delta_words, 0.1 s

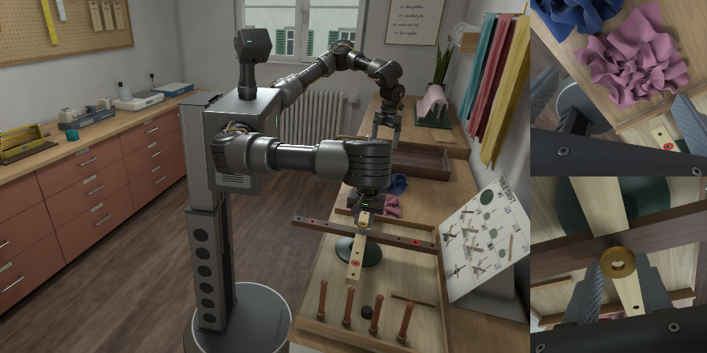R 328 648 944, 9 97 23, -93 0 37, 32. L 507 517 1361, 0 100 0, 42 0 -91, 110. Base. Camera 789, 0 45 89, 100 0 0

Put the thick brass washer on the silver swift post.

R right 1 down 13 away 2 tipaway 0 close 10 L right 0 B500500500
